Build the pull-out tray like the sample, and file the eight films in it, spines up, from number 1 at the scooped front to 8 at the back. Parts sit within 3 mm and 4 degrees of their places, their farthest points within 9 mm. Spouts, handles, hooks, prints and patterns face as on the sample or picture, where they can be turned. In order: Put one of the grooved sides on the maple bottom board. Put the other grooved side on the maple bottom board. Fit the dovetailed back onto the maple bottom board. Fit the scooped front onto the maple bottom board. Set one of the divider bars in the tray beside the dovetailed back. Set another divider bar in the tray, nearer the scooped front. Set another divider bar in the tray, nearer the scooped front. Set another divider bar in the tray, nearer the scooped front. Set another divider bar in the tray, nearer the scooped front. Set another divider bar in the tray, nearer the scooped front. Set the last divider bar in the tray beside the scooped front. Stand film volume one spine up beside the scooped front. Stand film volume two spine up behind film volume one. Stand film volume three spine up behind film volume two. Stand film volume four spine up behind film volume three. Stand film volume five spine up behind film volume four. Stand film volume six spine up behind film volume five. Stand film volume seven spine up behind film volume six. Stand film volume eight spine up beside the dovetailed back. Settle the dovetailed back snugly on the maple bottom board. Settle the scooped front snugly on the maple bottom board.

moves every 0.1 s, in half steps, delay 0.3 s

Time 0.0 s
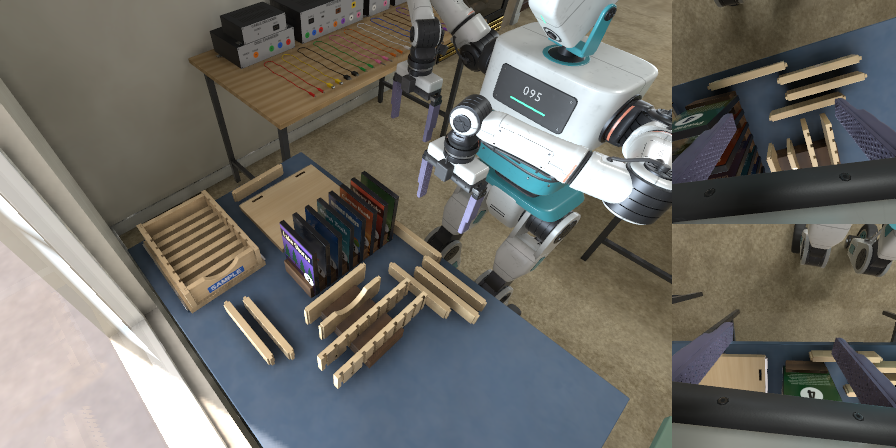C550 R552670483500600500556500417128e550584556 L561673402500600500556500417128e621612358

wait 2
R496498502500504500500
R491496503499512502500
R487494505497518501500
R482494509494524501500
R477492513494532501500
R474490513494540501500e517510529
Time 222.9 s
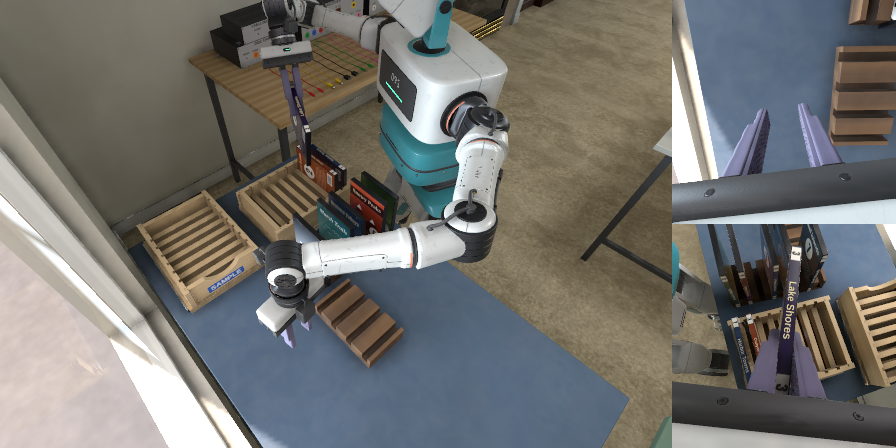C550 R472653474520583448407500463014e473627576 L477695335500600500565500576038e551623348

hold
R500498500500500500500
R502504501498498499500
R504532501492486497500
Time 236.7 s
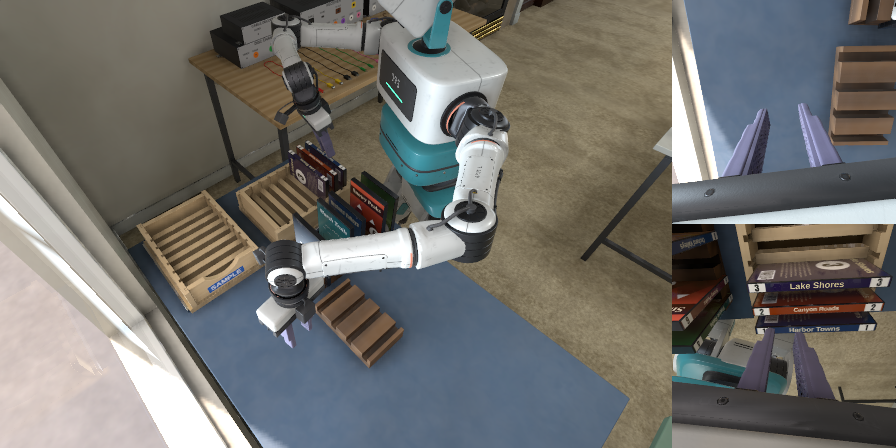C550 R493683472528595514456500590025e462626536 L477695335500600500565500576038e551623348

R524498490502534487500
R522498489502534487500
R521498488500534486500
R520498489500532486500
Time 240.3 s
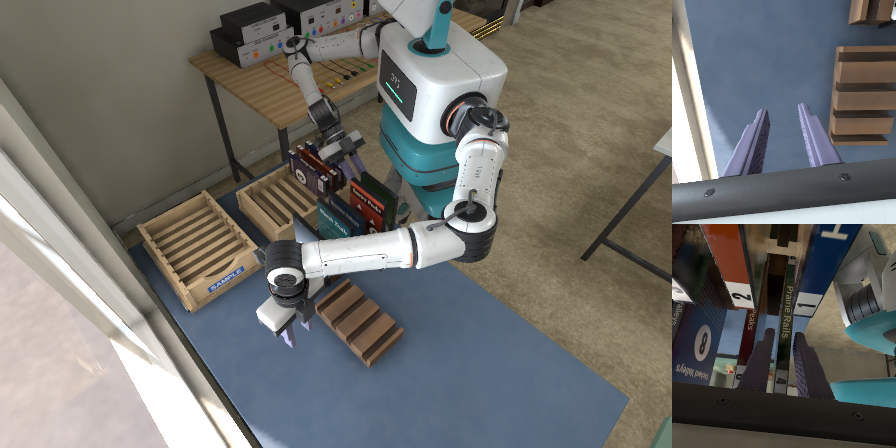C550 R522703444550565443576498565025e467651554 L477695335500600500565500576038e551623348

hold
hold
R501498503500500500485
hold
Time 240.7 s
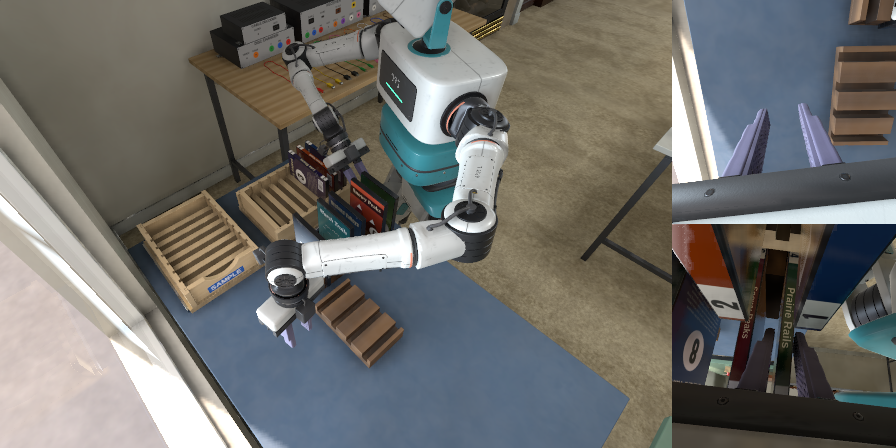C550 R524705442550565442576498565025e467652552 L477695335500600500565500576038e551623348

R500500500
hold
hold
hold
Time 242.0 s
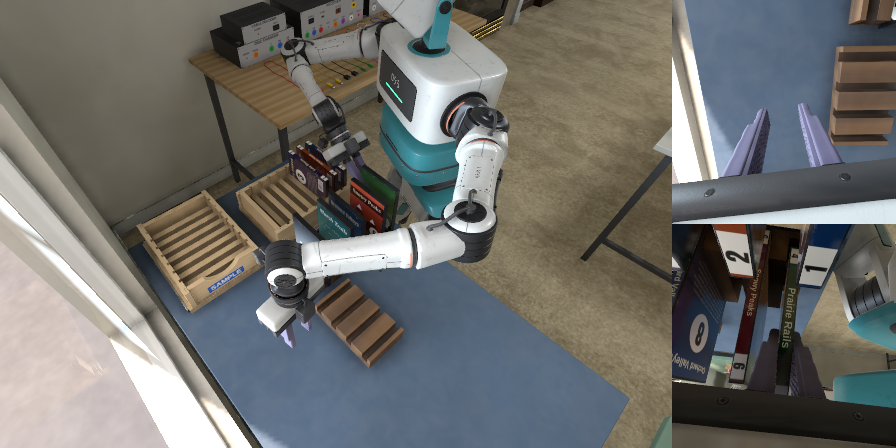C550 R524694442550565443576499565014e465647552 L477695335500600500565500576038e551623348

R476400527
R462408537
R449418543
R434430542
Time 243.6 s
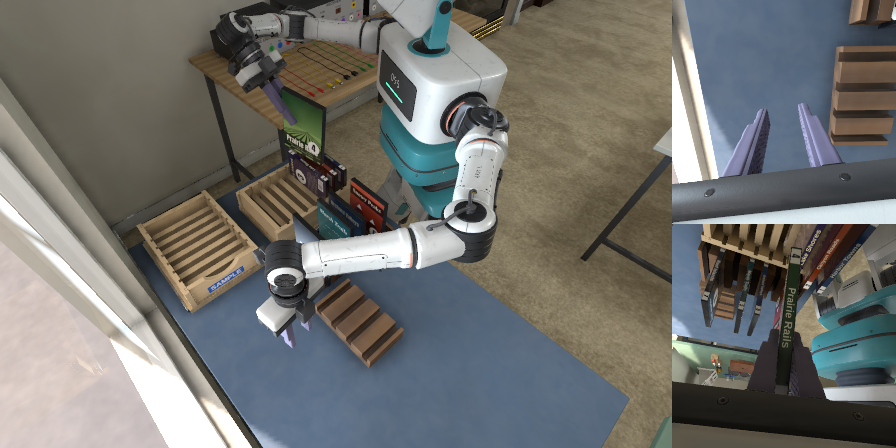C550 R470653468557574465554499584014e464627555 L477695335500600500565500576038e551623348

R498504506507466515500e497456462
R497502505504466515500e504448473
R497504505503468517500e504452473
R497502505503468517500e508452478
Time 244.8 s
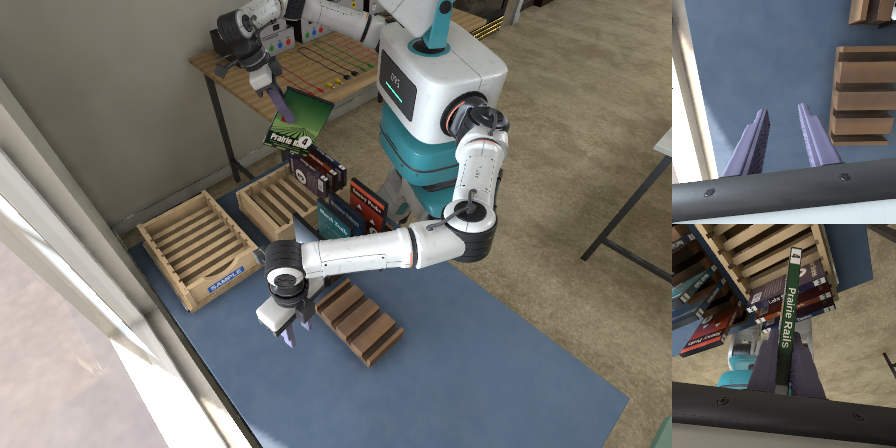C550 R467655472534594509479498598014e467602538 L477695335500600500565500576038e551623348

R494500501494466513500
R496500499494466513500
R494500498491466513500e505490511
R496500499491468513500
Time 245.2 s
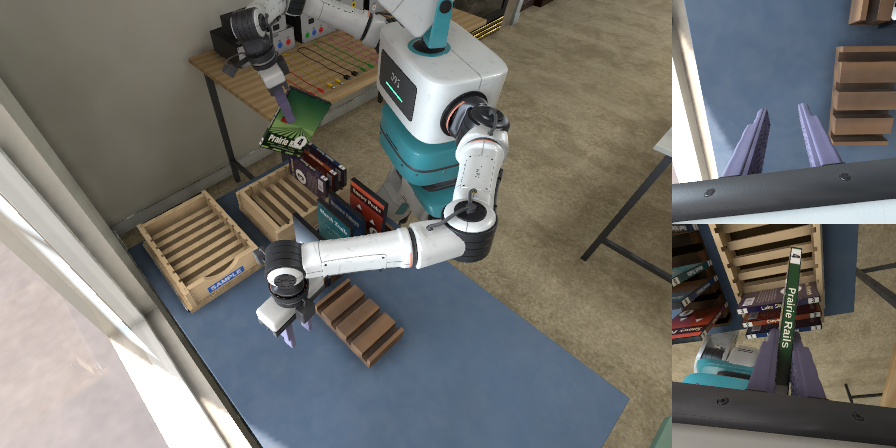C550 R466655473520597511455499589014e467600538 L477695335500600500565500576038e551623348

R497500498489468512500
R497500498489466512500
R495500497489466509500
R497500498489468509500
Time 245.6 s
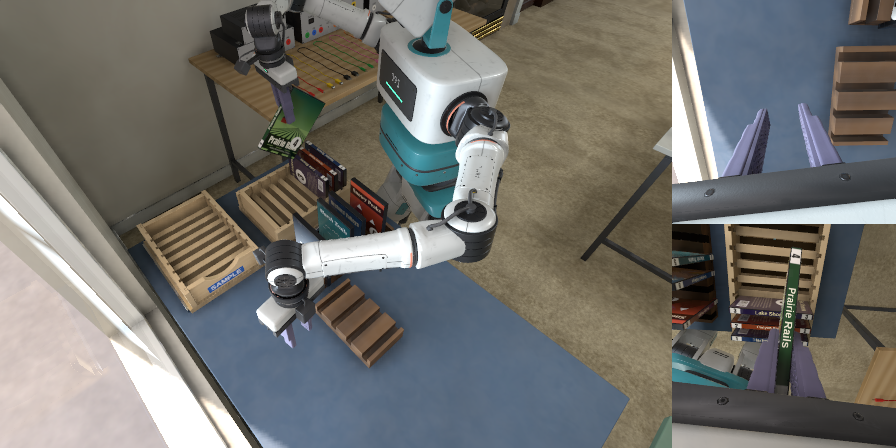C550 R465655472507599508434499575014e468599541 L477695335500600500565500576038e551623348

R498500496487468508500
R498500496487466508500
R498498496485466507500
R501498496485468507500
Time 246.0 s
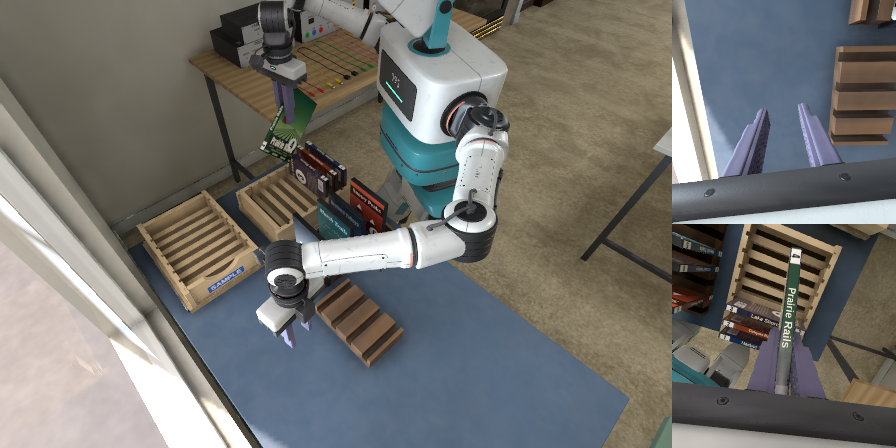C550 R464655472499600499417499555014e468600546 L477695335500600500565500576038e551623348

R499500494485468504500
R499500494485466504500
R501498496483466503500
R502498497484468501500
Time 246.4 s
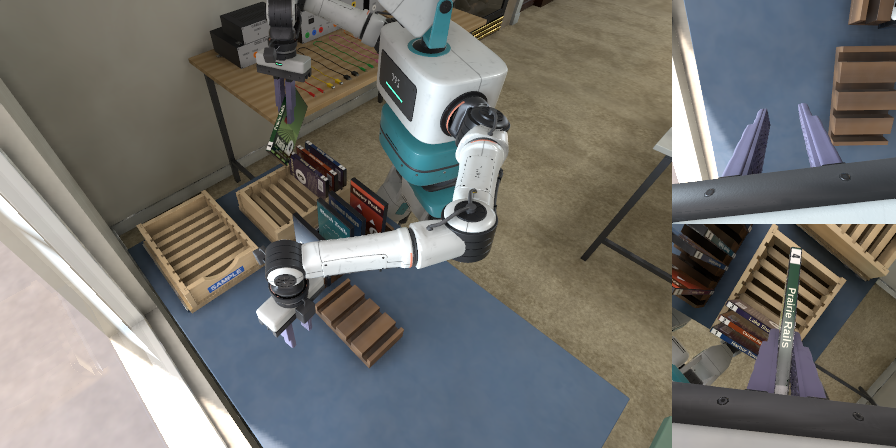C550 R464655471495599487405499532014e468604553 L477695335500600500565500576038e551623348

R503498495484468501500
R502500494484466501500
R502498494484466499500
R502498497484468499500
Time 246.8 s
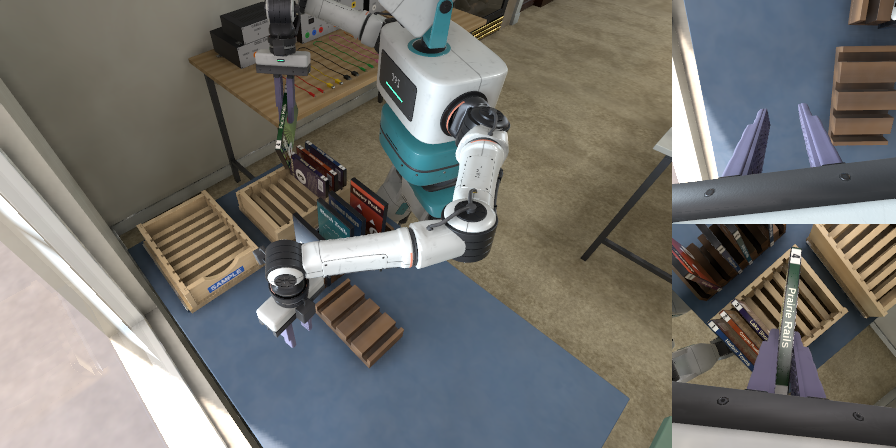C550 R464655470498596474400500507014e468609560 L477695335500600500565500576038e551623348

R505498496484468499500
R507498497485466497500
R505498496485466494500
R504498498485466494500
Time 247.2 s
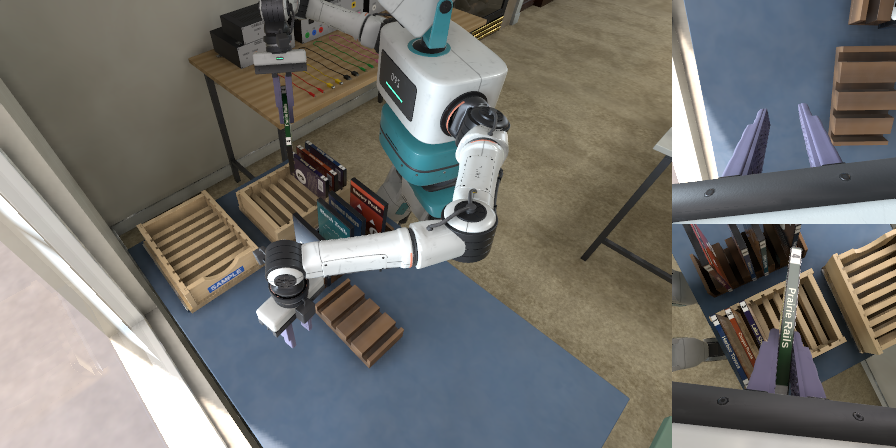C550 R465655468507592462402499481014e469615565 L477695335500600500565500576038e551623348

R506498499487470494500
R506498499492482497500
hold
hold
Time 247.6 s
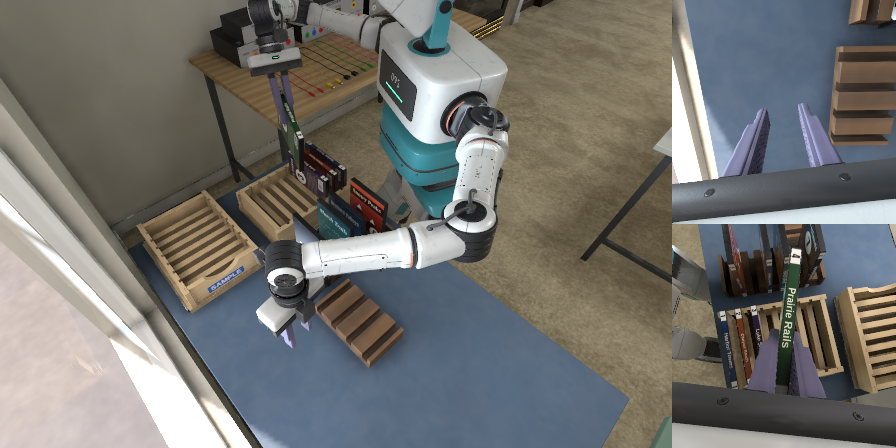C550 R466654468521587456410500457014e468621566 L477695335500600500565500576038e551623348

R500500500500500500500
hold
R500498500498498499500
R503498499493486495500
R504498501490474493500
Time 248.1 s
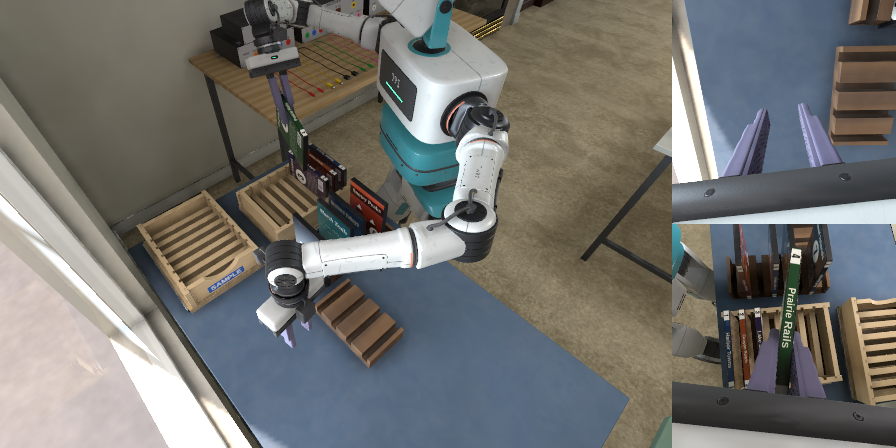C550 R466654468522587455411499454014e468622566 L477695335500600500565500576038e551623348

R504504501488472492500
R504512501490476493500
R503534499493484495500
R503560499498490496500
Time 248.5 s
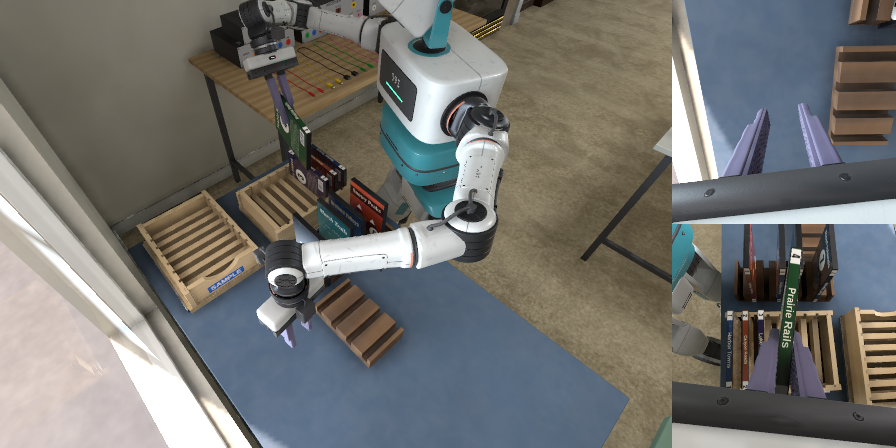C550 R467654468531583454418500443014e468625565 L477695335500600500565500576038e551623348

R502584501
R500596500
R500592500
R500580500
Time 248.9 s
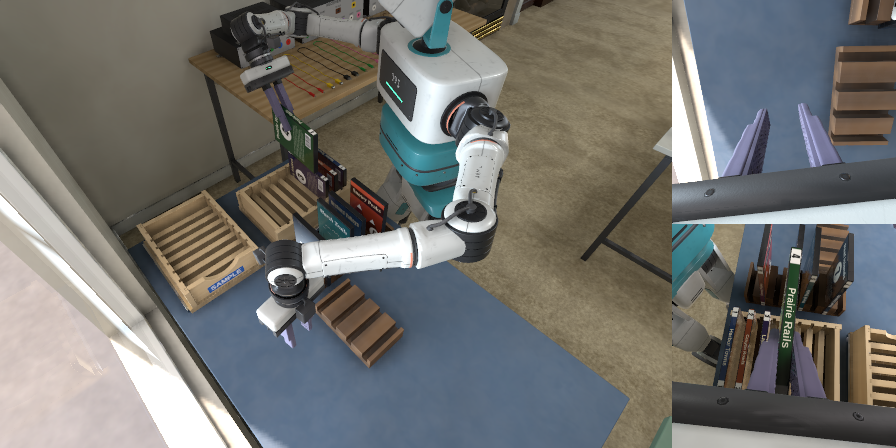C550 R468664468540580455425500434014e468632566 L477695335500600500565500576038e551623348

R499556502
R499534502
R500514500
hold
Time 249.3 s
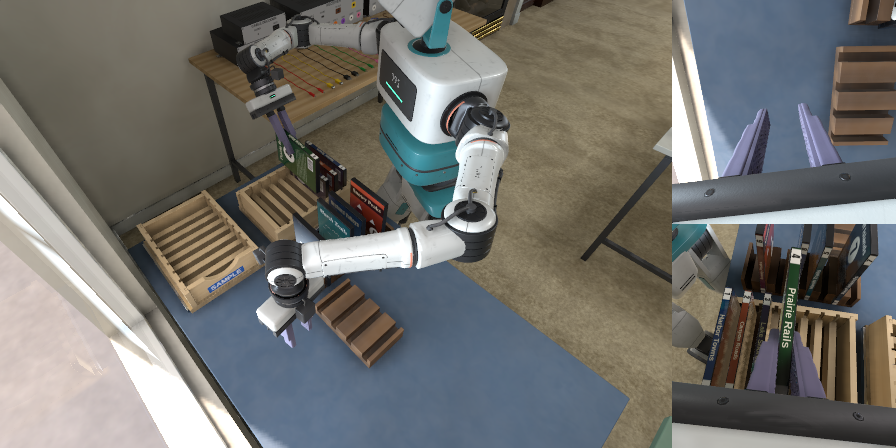C550 R468683468540580455425500434014e469640567 L477695335500600500565500576038e551623348

hold
hold
hold
R500506500
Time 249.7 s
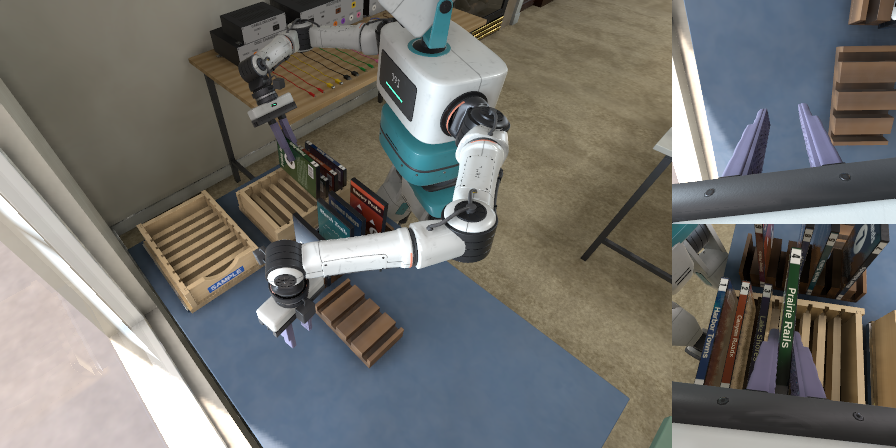C550 R468686468539580455425500434014e469641567 L477695335500600500565500576038e551623348

R500514500499498502500e501498503
R502518497
R503516495
R504520498498500499500
R502522501
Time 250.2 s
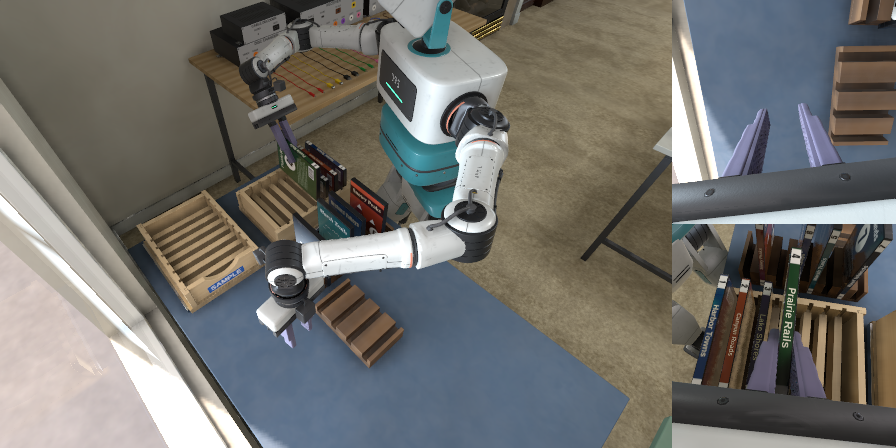C550 R468689468539580455425499434014e469641567 L477695335500600500565500576038e551623348

R499522502497500498500
R498522503
R498520503499500497500
R497518501
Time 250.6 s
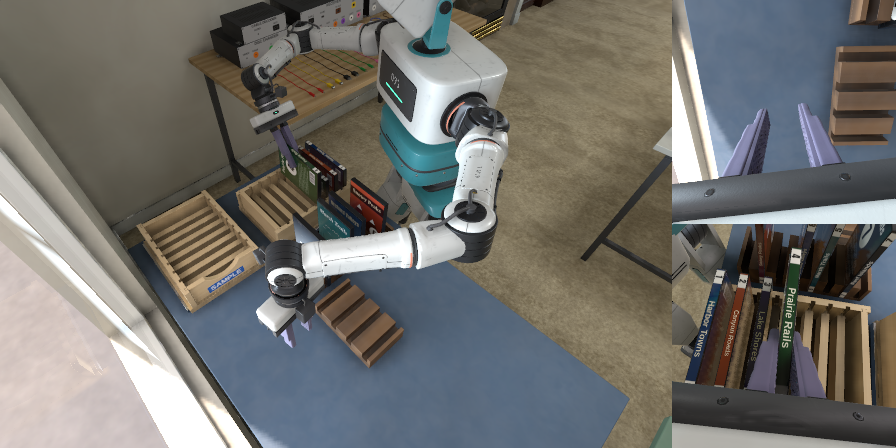C550 R468693467540579454425499434014e470643568 L477695335500600500565500576038e551623348

R500518500
R500516500
hold
hold
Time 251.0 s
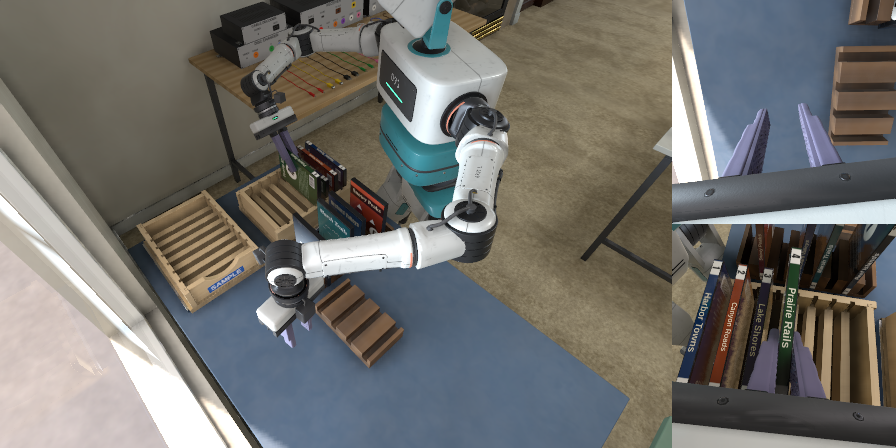C550 R468698468541578454425500434014e470645568 L477695335500600500565500576038e551623348

R500500500
R500500500498500499500
hold
hold
R499508502
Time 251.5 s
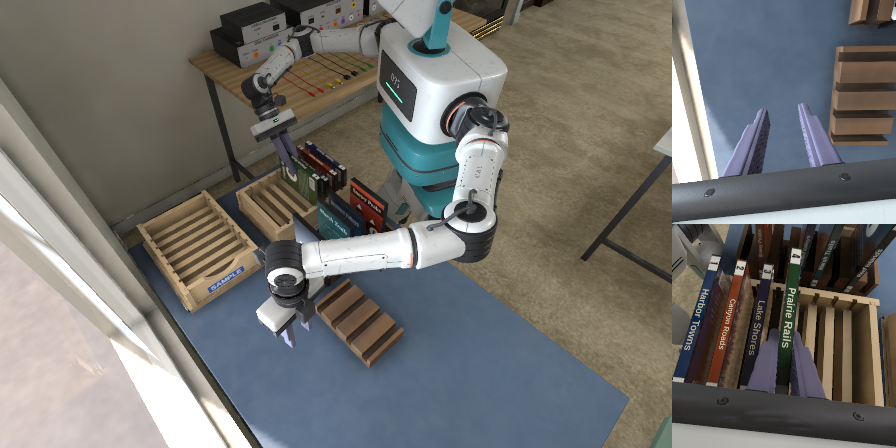C550 R468699468541578454425500433014e471646568 L477695335500600500565500576038e551623348

R499518502498500499500
R498528503497500498500
R498532503497500498500
R499528502
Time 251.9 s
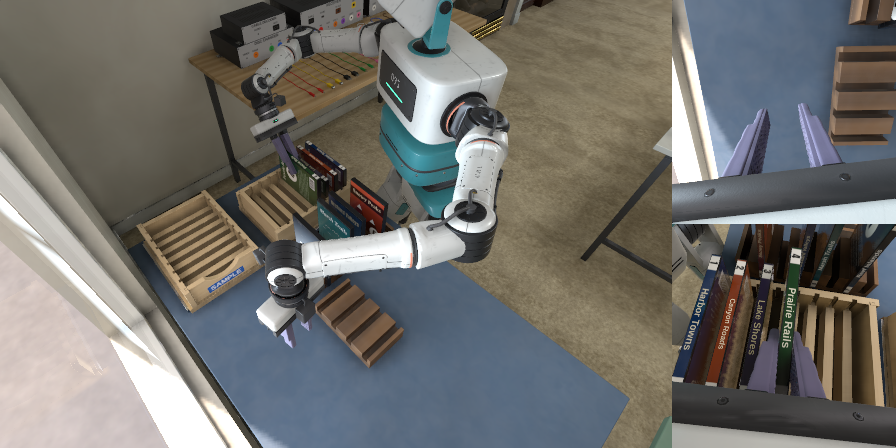C550 R468700468542578453425500434014e471647568 L477695335500600500565500576038e551623348

R498520499498500499510
R500512500500500500504
hold
hold
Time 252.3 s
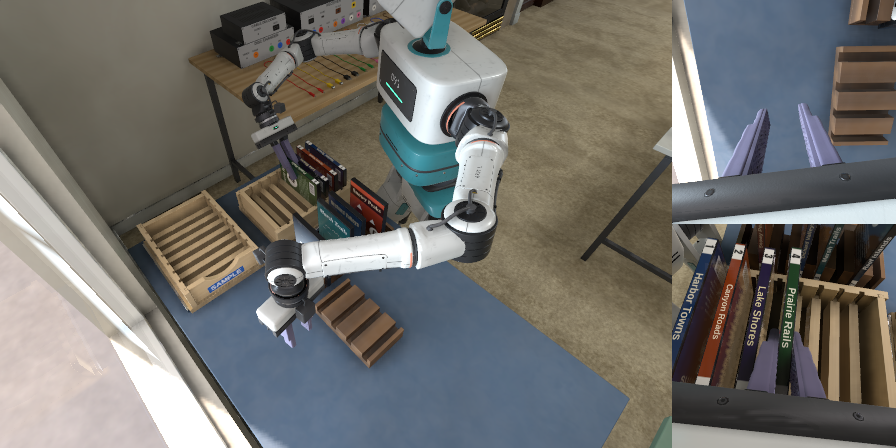C550 R467706468543576452425500433014e472650568 L477695335500600500565500576038e551623348

hold
hold
hold
hold
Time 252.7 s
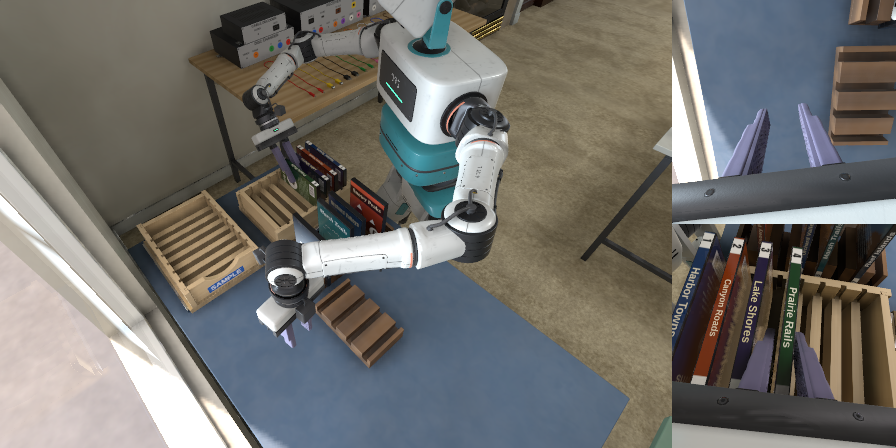C550 R467708468543576452425500434017e472650568 L477695335500600500565500576038e551623348

hold
hold
hold
hold
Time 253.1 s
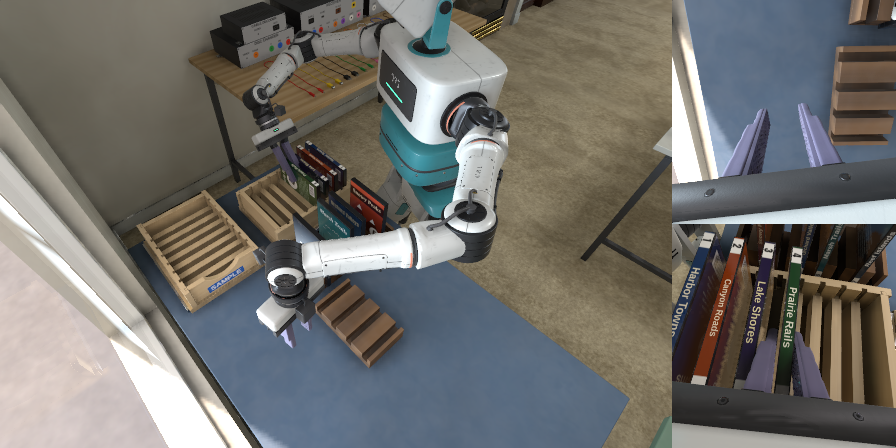C550 R467708468543576452425500434018e472650568 L477695335500600500565500576038e551623348

hold
hold
hold
hold
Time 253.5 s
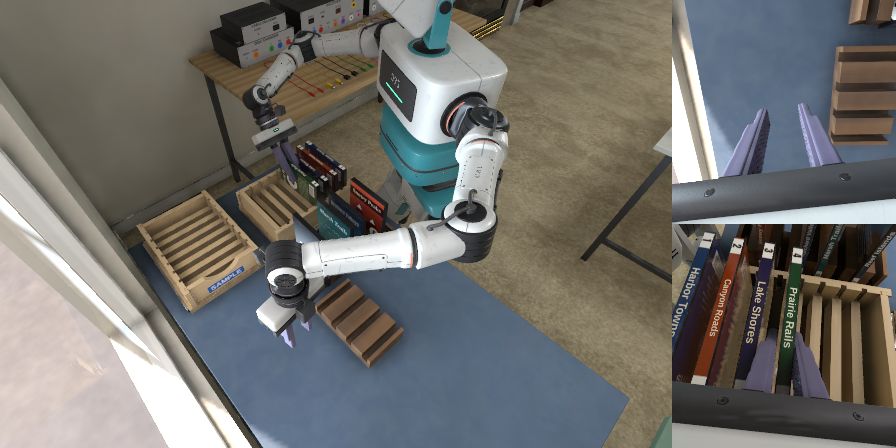C550 R467707468543576452425500434018e472650568 L477695335500600500565500576038e551623348

hold
hold
hold
hold
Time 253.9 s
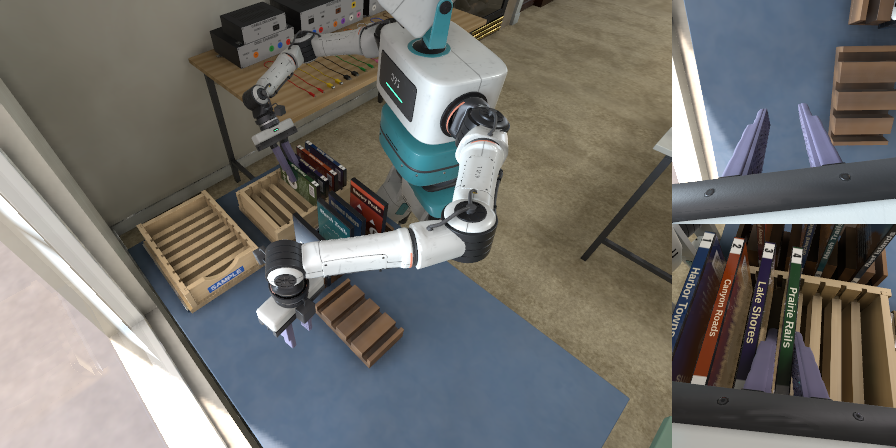C550 R467707468543576452425500434018e472650568 L477695335500600500565500576038e551623348

hold
hold
hold
R500488500
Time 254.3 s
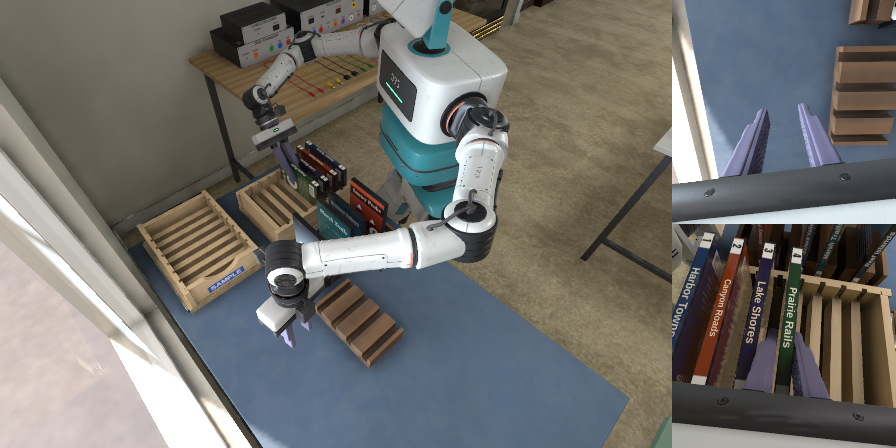C550 R467707468543576452425500434018e472650568 L477695335500600500565500576038e551623348

R500474500
R500450500
R500430500
R500412500500502500500
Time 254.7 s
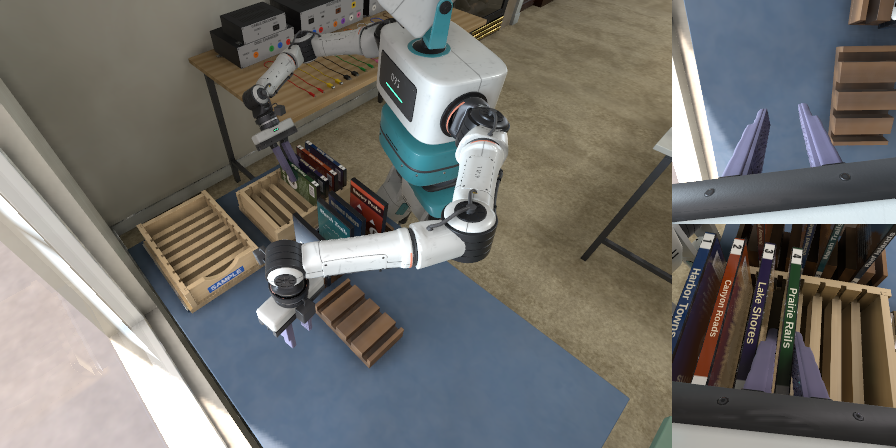C550 R467706468543576452425500434018e472649568 L477695335500600500565500576038e551623348

R498406499500504500507e494456505
R498420499503510502500
R497442498507518505500
R497470498508524506500
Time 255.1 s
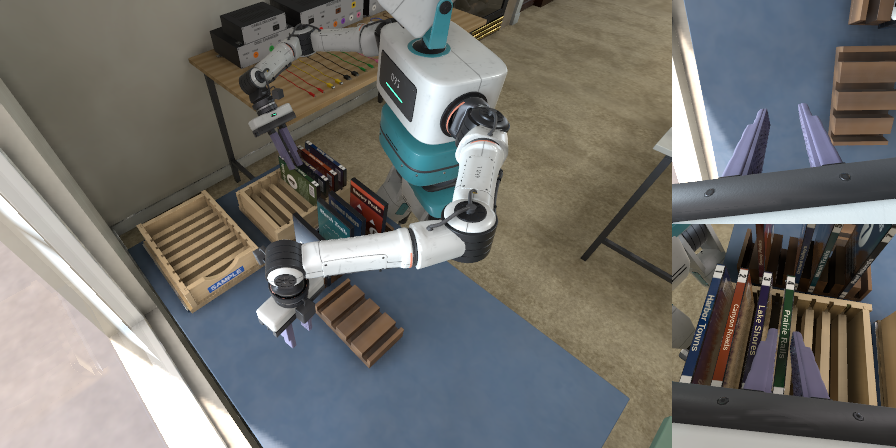C550 R467689468542577451424499434018e470641569 L477695335500600500565500576038e551623348

R494488498510530507500
R494498498513532506500
R495502497514532507500
R495504497515534506500
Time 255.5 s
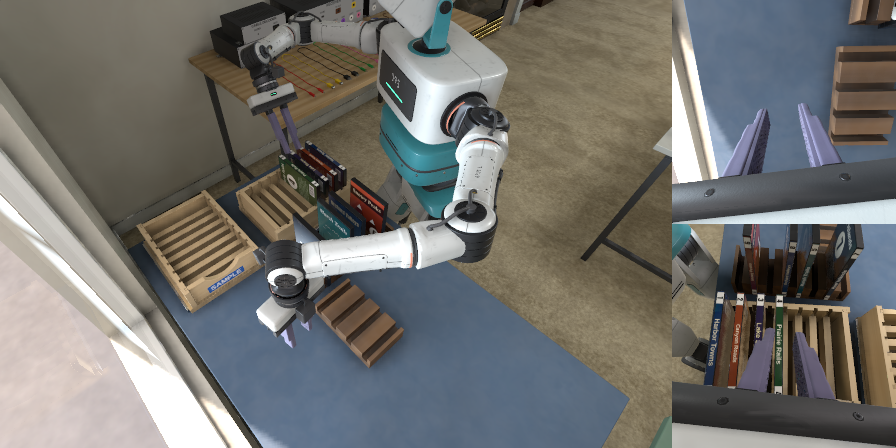C550 R466678468531581450415499447025e471635572 L477695335500600500565500576038e551623348

R496502495514534505500
R496502495515534503500
R499502494515534503500
R499502494515534503500
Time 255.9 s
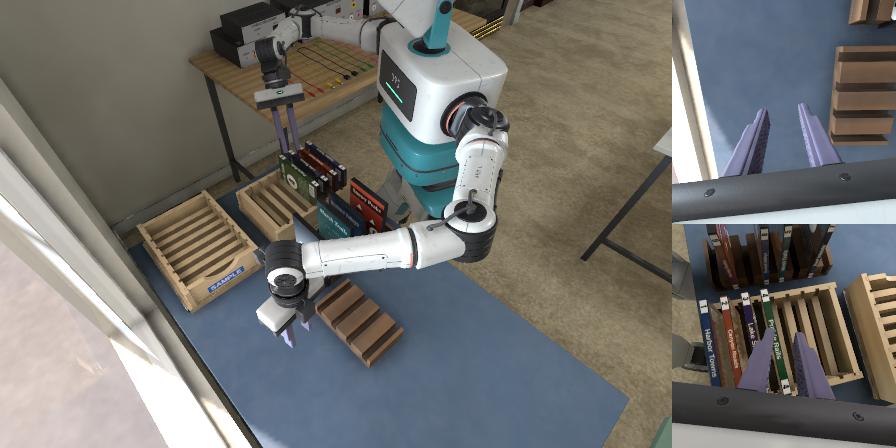C550 R465679467514587453405499470025e470631571 L477695335500600500565500576038e551623348

R500502493514534500500
R501502491516534499500
R501502491516534499500
R502502489516532499500
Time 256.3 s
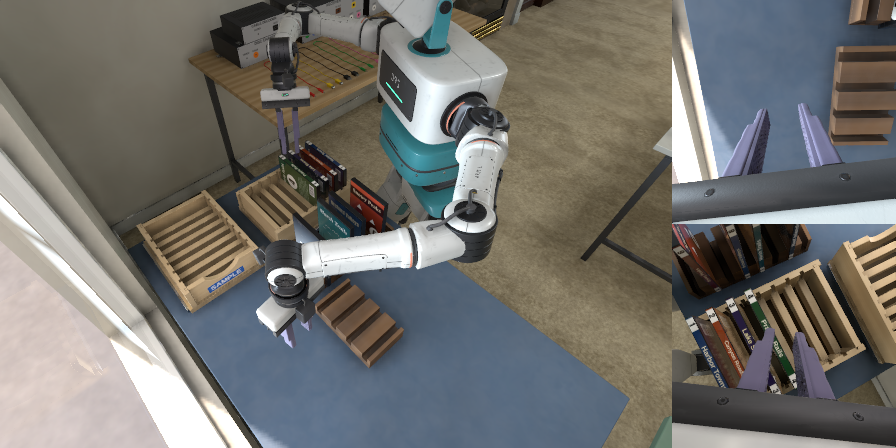C550 R465679466501592462400499496025e467627565 L477695335500600500565500576038e551623348

R504502488517532497500
R505500486515534496500e489474449
R506500487513534495500
R507500486513534495500
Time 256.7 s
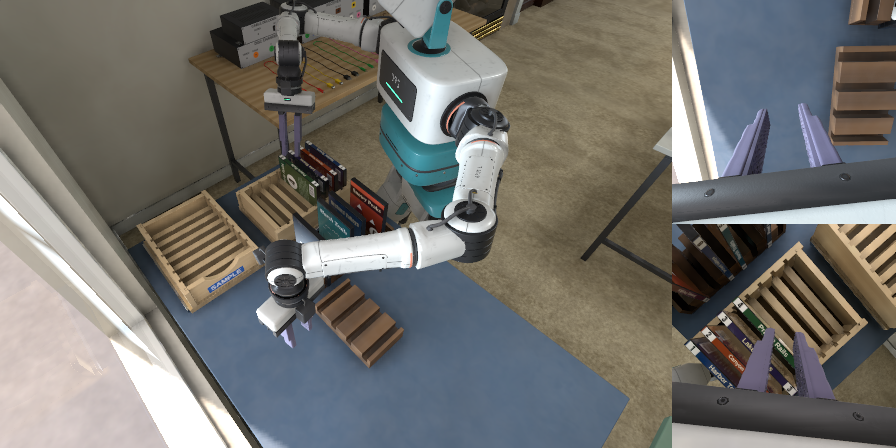C550 R465680464494596474402500521025e464623554 L477695335500600500565500576038e551623348

R507502486515534493500
R507500483513532492500
R508500481513532492500
R510500482513534492500
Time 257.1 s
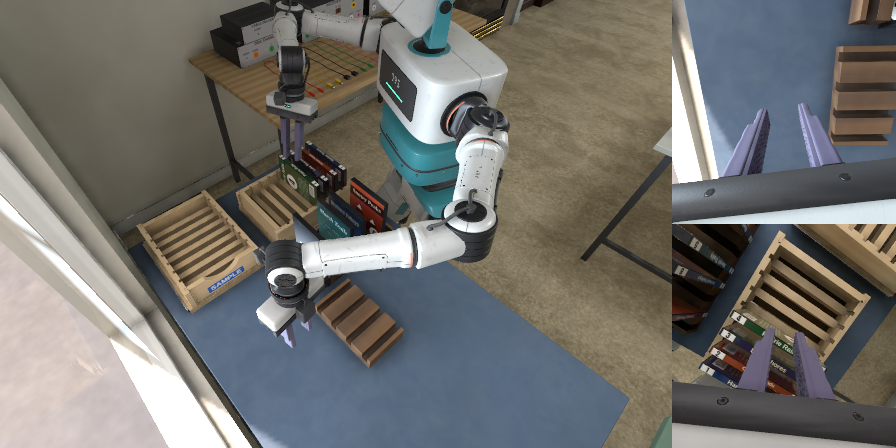C550 R467680461493599487411500546025e463618543 L477695335500600500565500576038e551623348

R510500482511534491500
R511500484510532490500
R511500484510532490500
R511500481510534490500
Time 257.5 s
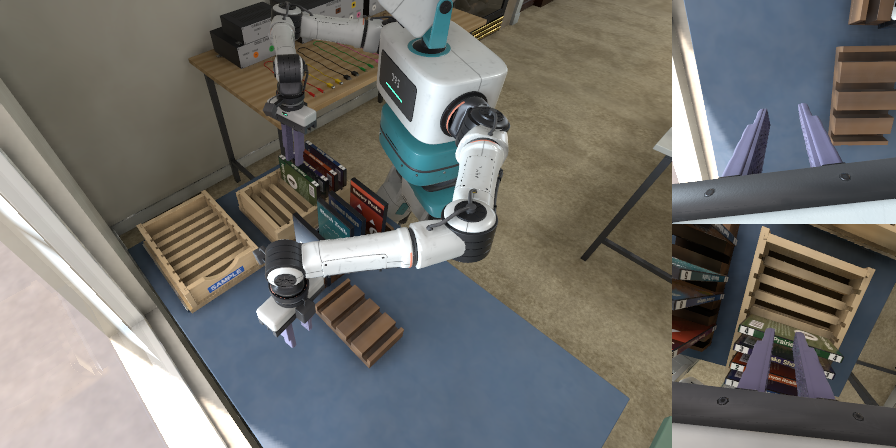C550 R469680457498600498426500567025e463617532 L477695335500600500565500576038e551623348

R512500479508534488500
R512500479507532486500
R511500481506532485500
R512500479505532486500
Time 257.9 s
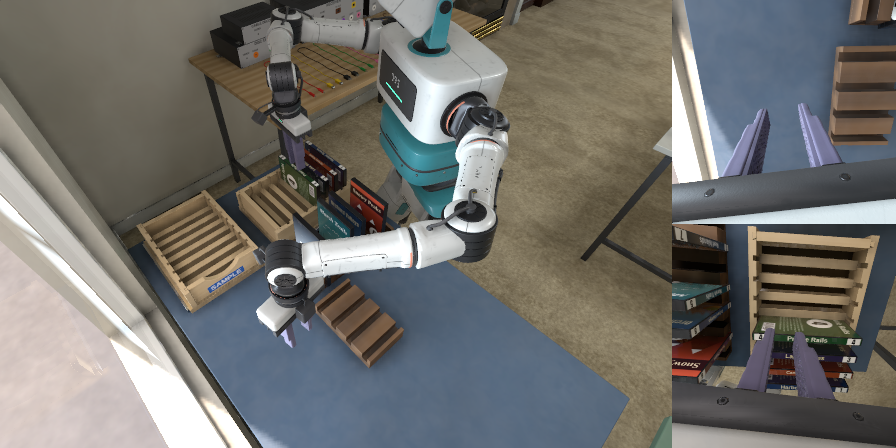C550 R471680453507600505446499584025e463617523 L477695335500600500565500576038e551623348

R512500479505534486500
R512498479505534486500
R509498480503532485500
R511500481500532486500
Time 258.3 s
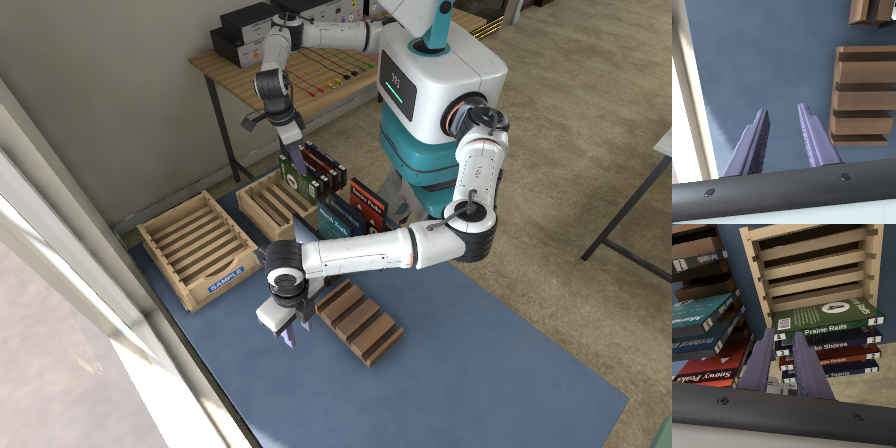C550 R474680448520598507469500595025e464619518 L477695335500600500565500576038e551623348

R511500481500534486500
R508498481500534486500
R508498481499532484500
R508498481499532484500
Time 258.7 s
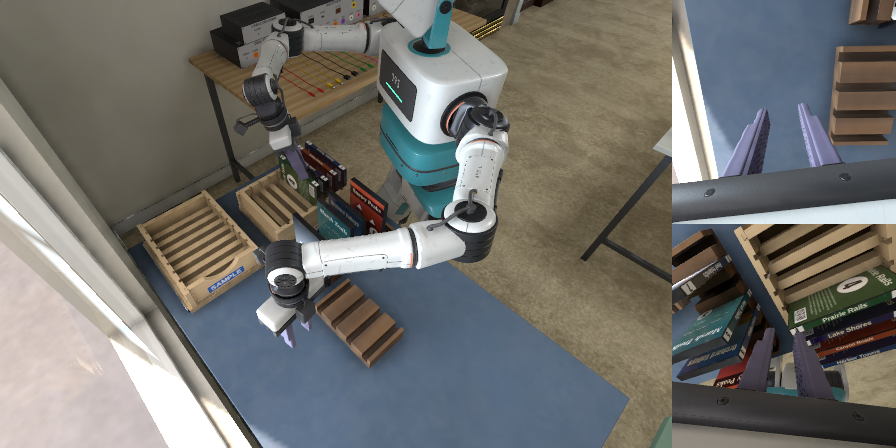C550 R476679444532595502494500600025e464621517 L477695335500600500565500576038e551623348

R507498483497534486500
R506498485496534485500
R507498486494534484500
R505498486493532485500
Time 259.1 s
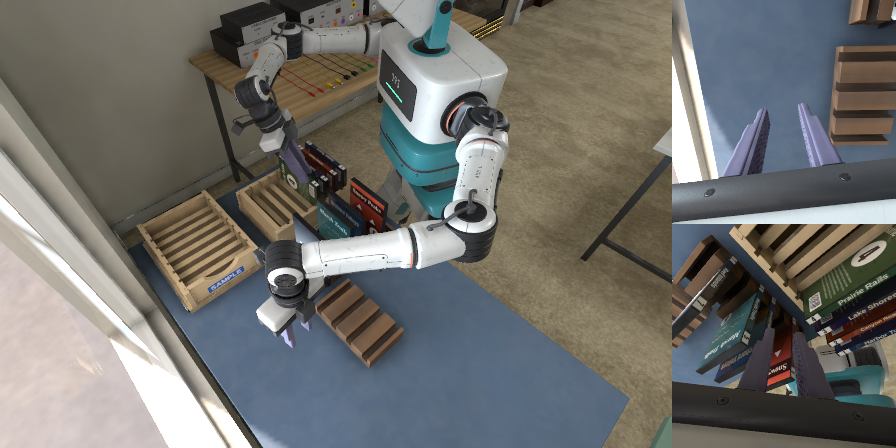C550 R478679439542590492520499598025e463624519 L477695335500600500565500576038e551623348

R504498488493532485500
R504498488493534485500
R501496488492534487500
R500496490491532489500
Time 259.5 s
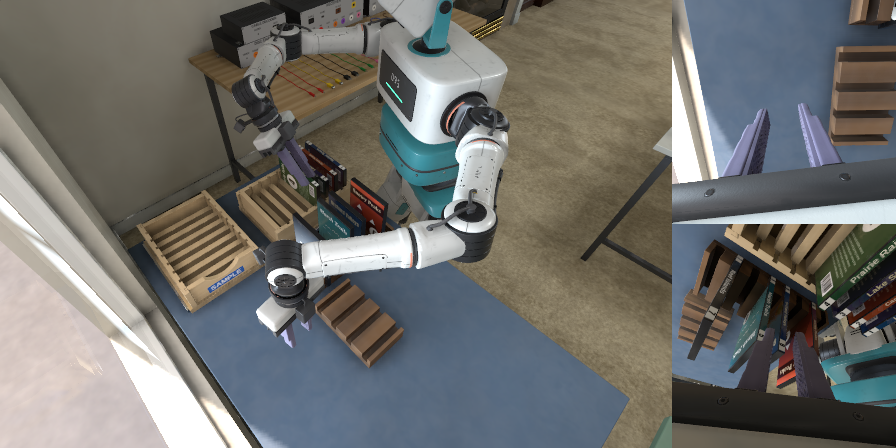C550 R479678436548585476544500590025e462628527 L477695335500600500565500576038e551623348

R501498491491530489500
R500502493491526492500
R498508496493522493500
R499516497495514494500
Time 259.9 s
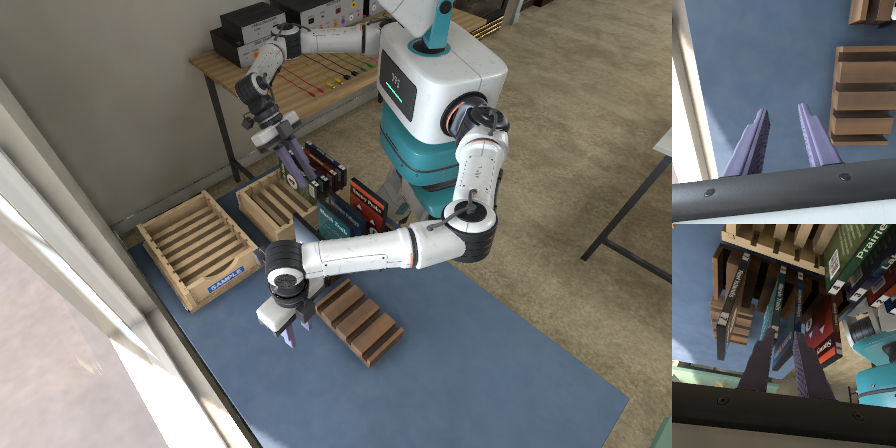C550 R479678434547578459566500575025e461631536 L477695335500600500565500576038e551623348

R499518497497508498500
R500514500
R500504500
hold
